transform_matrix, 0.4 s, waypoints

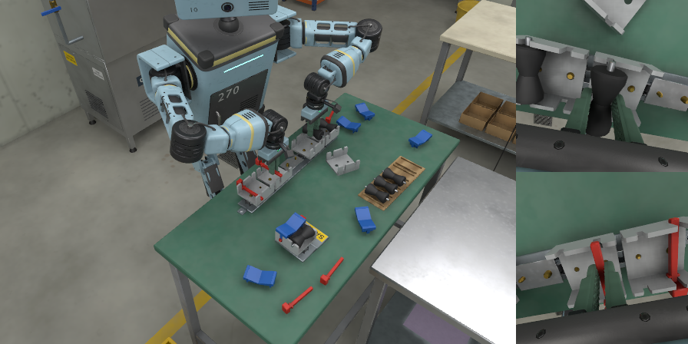R 368 -67 99, 0 0 -100, 17 -99 -1, 9. L 311 184 106, 0 0 -100, 17 -99 0, 27. Base. Camera 1202 -788 1150, -57 44 -69, 63 77 -3
right matrix: 0.985 0.171 -0.005 0.368 0.171 -0.985 0.005 -0.067 -0.004 -0.006 -1.000 0.099; gripper: 0.009
left matrix: 0.986 0.168 0.001 0.311 0.168 -0.986 -0.004 0.184 0.000 0.004 -1.000 0.106; gripper: 0.027
base: 0.000 0.000 0.000

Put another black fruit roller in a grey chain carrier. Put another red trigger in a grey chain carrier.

right matrix: 0.985 0.171 0.003 0.367 0.171 -0.985 0.001 -0.067 0.003 -0.001 -1.000 0.090; gripper: 0.000
left matrix: 0.986 0.168 0.001 0.311 0.168 -0.986 -0.004 0.184 0.000 0.004 -1.000 0.083; gripper: 0.021
